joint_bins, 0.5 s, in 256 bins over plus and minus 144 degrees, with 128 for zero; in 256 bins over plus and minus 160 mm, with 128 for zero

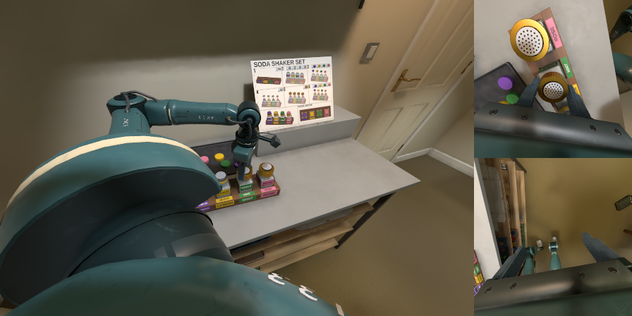R joints 114 39 -101 82 -72 97 -137, 516 -220 280, 0 0 -100, 0 -100 0, 110. L joints 63 86 -66 124 -93 89 159, 336 371 117, -2 0 -100, -85 -53 2, 52. Torso joints 371. Base. Head 54 40. Camera 80 68 509, 45 62 -64, 81 -59 0

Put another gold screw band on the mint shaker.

128 128 128 128 128 128 128 255 126 127 130 128 128 129 75 98 128 128 128 128 128 128
